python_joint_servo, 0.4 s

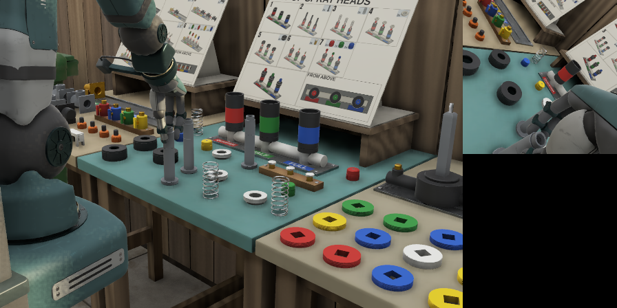R joints -14 0 137 5 0, 465 115 104, 0 0 -100, 97 24 0, 16, tips 15 29 125, 24 61 126, 6 59 126. Torso joints 526. Base. Camera -337 -580 413, 78 53 -32, 57 -82 1
arm.servo_j([-0.241, 0.007, 2.394, 0.093, -0.001])
arm.gripper.move(0.016)
arm.move_thumb(0.015, 0.029, 0.125)
arm.move_index(0.024, 0.061, 0.126)
arm.move_middle(0.006, 0.059, 0.126)
torso.move(0.526)
base.move(0.000, 0.000, 0.000)

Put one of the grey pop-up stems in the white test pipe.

arm.servo_j([-0.240, -0.001, 2.389, 0.105, -0.003])
arm.gripper.move(0.000)
arm.move_thumb(0.016, 0.042, 0.121)
arm.move_index(0.023, 0.054, 0.124)
arm.move_middle(0.006, 0.055, 0.124)
